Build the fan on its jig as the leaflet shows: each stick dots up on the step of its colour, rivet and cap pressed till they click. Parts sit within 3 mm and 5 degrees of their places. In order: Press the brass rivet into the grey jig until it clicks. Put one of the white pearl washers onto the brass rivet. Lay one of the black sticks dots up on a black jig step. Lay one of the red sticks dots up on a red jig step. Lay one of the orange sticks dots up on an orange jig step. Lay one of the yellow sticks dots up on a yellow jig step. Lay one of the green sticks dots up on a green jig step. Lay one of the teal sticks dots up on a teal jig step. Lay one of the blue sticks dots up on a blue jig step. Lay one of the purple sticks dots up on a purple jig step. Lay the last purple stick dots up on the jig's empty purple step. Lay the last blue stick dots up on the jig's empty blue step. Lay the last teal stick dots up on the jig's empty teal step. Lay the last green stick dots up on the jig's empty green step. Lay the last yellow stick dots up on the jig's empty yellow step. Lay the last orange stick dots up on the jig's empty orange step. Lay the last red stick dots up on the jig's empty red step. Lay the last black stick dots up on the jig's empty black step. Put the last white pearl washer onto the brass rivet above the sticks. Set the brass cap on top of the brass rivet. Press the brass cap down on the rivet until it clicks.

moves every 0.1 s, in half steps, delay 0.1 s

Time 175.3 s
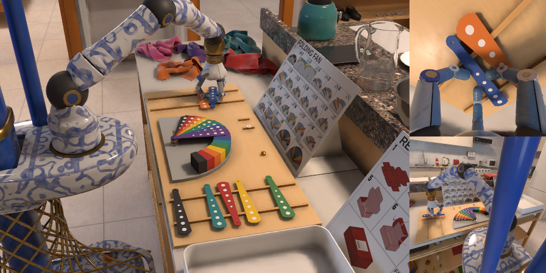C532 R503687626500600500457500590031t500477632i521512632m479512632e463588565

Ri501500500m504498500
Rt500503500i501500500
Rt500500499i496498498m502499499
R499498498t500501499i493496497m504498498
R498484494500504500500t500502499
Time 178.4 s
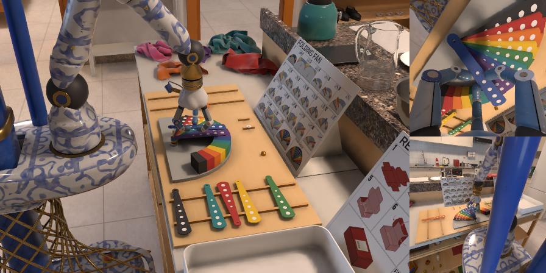C532 R488672544501600507590496543025t500479632i519510633m483508632e430552528

R508508488
R503510497
R500508500
R500506500
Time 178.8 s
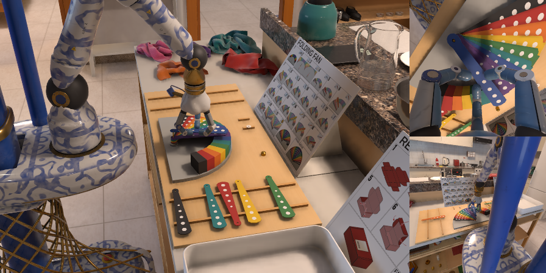C532 R489674542501600509590496544025t500479632i519510633m483508632e433553526

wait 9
R498500501
hold
hold
R500510500
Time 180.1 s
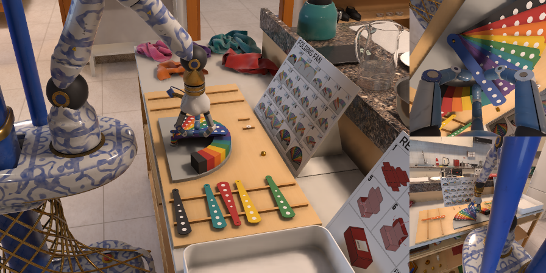C532 R489675542501600509590495544025t500480632i519510633m483508632e433553526

R500520500
R500518500
R498512501
R498506501
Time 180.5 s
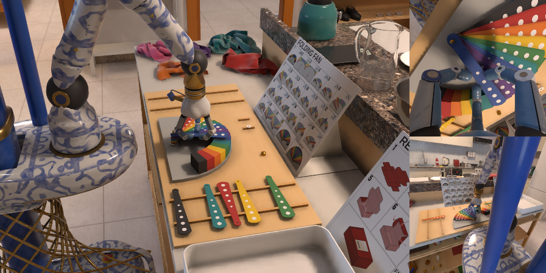C532 R489678542501600509590496544024t500480632i519510633m483507632e436554526

hold
hold
R500500500m504500498
R500502500t500500499i497498497m501501498
